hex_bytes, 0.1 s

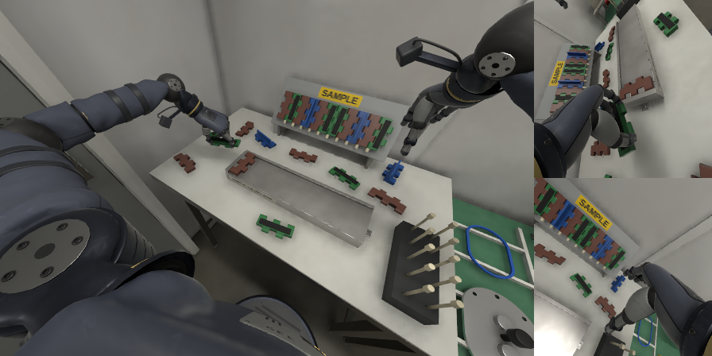R 320 249 340, 0 100 0, 48 0 88, 96, tips 15 -12 123, 21 106 124, 4 106 125, -13 107 122, -28 104 102. L -164 417 515, 1 98 19, -98 -2 20, 40, tips 15 -10 124, 15 -84 125, 6 -44 64, -10 -41 57, -22 -41 52. Base. Head 29 50. Camera 522, 0 76 65, 100 0 0

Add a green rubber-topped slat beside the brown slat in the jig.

8008008008008008000008008008008008008008008008008008008008008008008617447BC7AE81267DBEF8008008008008008008008008007FC7F17F3800800800800800800800800
